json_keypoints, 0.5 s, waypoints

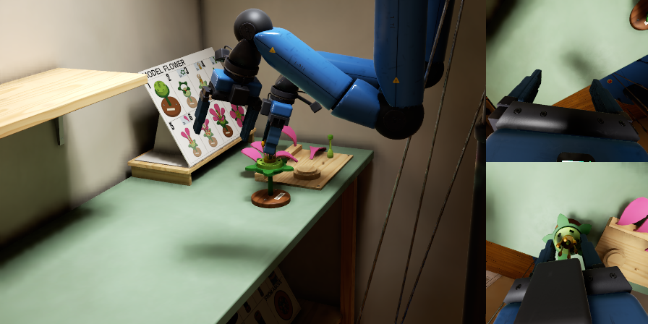R 448 -38 145, 25 15 -96, 50 -87 0, 50. L 412 266 278, 34 5 -94, -68 -68 -28, 94. Base. Camera -217 1380 665, 44 -83 -34, -89 -45 -4
{"right": {"points": [417.8, -55.8, 259.5, 430.7, -7.4, 144.9, 465.8, -68.2, 144.7]}, "left": {"points": [371.8, 260.2, 390.8, 373.7, 227.4, 262.1, 451.2, 304.6, 294.0]}, "base": [0.0, 0.0, 0.000]}

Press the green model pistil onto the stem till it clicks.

{"right": {"points": [409.3, -62.0, 287.9, 422.2, -13.5, 173.4, 457.3, -74.3, 173.2]}, "left": {"points": [371.7, 260.2, 390.9, 373.5, 227.4, 262.2, 451.1, 304.6, 294.1]}, "base": [0.1, 0.0, 0.000]}
